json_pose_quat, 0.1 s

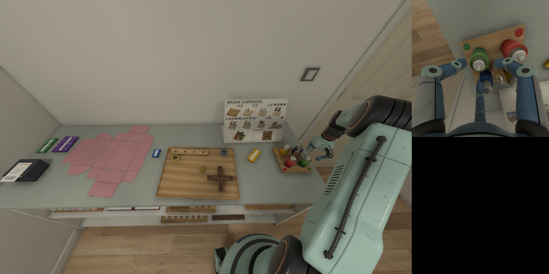R 412 -444 127, 0 -1 -100, 78 62 -1, 57, tips 0 -37 147, 32 18 147, -32 18 147. Base. Head -8 48. Camera 47 199 766, 67 -9 -74, -13 -99 0
{"arm": {"position": [0.412, -0.444, 0.127], "rotation": [0.000, -0.433, -0.901, 0.003], "gripper": 0.057, "thumb": [0.000, -0.037, 0.147], "index": [0.032, 0.018, 0.147], "middle": [-0.032, 0.018, 0.147]}, "base": [0.000, 0.000, 0.000], "head": [-0.132, 0.832]}

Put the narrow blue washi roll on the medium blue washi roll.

{"arm": {"position": [0.423, -0.416, 0.156], "rotation": [0.001, -0.449, -0.894, 0.001], "gripper": 0.058, "index": [0.033, 0.019, 0.147]}}
